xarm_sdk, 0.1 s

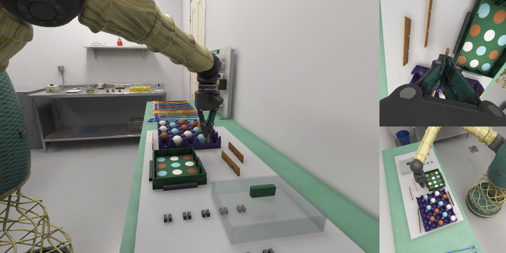R 833 -242 120, 1 1 -100, -98 21 0, 2. Base. Camera 521 -870 355, 35 89 -30, 93 -36 0
arm.set_servo_cartesian([833.2, -241.6, 119.9, -179.8, 0.4, -101.9])
arm.set_gripper_position(17)
base.move(0.0, 0.0, 0.0)

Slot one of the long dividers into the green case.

arm.set_servo_cartesian([786.4, -287.3, 119.5, -180.4, 0.1, -101.9])
arm.set_gripper_position(0)
